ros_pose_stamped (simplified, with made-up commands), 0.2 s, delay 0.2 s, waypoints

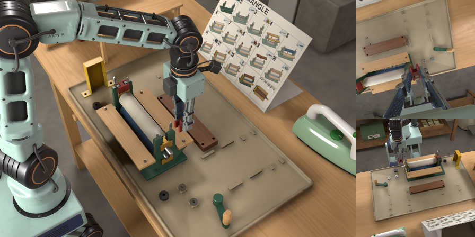R 425 -84 257, 0 0 -100, -1 -100 0, 25. Base. Camera -9 -695 1112, 37 55 -75, 83 -56 0
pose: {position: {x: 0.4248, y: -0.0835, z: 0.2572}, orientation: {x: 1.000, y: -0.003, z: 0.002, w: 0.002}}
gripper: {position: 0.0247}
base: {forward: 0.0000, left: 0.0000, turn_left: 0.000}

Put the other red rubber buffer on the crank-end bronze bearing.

pose: {position: {x: 0.3934, y: -0.0424, z: 0.2929}, orientation: {x: 1.000, y: -0.007, z: 0.001, w: -0.002}}
gripper: {position: 0.0019}
base: {forward: 0.0001, left: -0.0003, turn_left: 0.000}
